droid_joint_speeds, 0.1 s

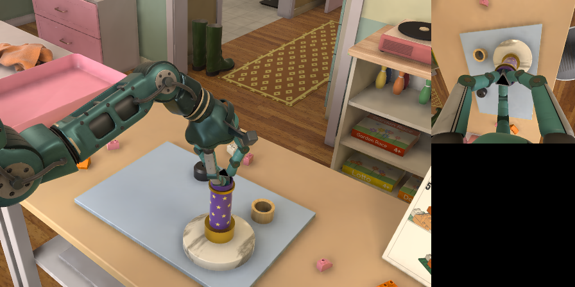R joints 29 11 94 -24 -58 -151, 450 -274 962, 14 -18 -97, -56 79 -23, 15, tips 0 -16 152, 14 8 152, -13 8 152. Torso joints 819. Camera -255 -464 1519, 80 23 -56, 30 -95 3

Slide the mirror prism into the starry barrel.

[-0.01, 0.00, -0.02, -0.05, 0.00, 0.07, 1.00, 0.000, -0.032, 0.013, 0.040, 0.022, 0.025, -0.040, 0.022, 0.026, 0.000]
